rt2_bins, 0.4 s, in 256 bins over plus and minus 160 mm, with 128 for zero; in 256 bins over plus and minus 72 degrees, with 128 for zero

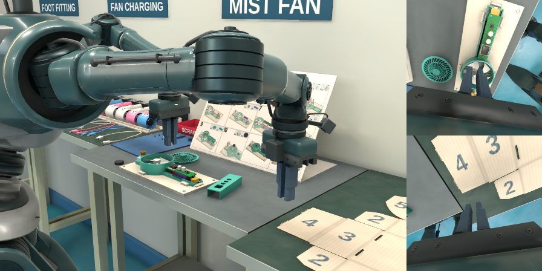R 439 -339 98, 0 0 -100, 3 -100 0, 10. L 395 109 99, 0 1 -100, -96 -26 0, 10. Base. Camera -109 -980 452, 47 84 -27, 87 -49 0

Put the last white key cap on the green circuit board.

0 128 128 128 128 128 128 231 131 66 108 128 128 128 239 128 128 128
